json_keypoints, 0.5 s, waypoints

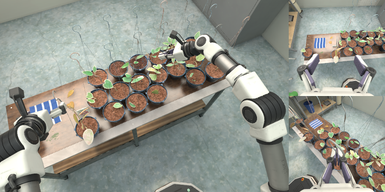R 818 -158 1182, 54 54 -65, 70 -71 -1, 1. L 678 345 1335, 68 -9 -73, -12 -99 0, 96. Camera 349 152 1891, 40 -18 -90, -42 -91 0
{"right": {"points": [753.2, -222.8, 1259.2, 810.5, -150.5, 1181.7, 825.2, -165.3, 1181.6]}, "left": {"points": [597.2, 355.5, 1422.8, 671.3, 287.7, 1335.2, 685.5, 402.8, 1334.9]}}

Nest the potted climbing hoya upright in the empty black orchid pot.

{"right": {"points": [752.7, -222.5, 1259.2, 810.7, -150.8, 1181.8, 824.8, -165.0, 1181.8]}, "left": {"points": [597.0, 355.8, 1422.7, 671.2, 287.9, 1335.3, 685.4, 403.0, 1334.9]}}
